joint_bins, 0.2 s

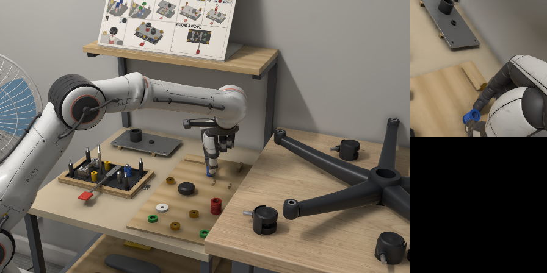R joints 31 36 73 20 72 -103, 706 -233 42, 1 1 -100, 81 58 1, 5, tips 22 49 176, 23 88 178, 9 62 94, -14 58 84, -30 58 76. Torso joints 342. Base. Camera -494 -786 785, 81 39 -44, 43 -90 1

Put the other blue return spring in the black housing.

128 125 128 126 130 129 0 128 128 128 128 128 128 128 128 126 127 129 127 128 129 126 128 128 128 128
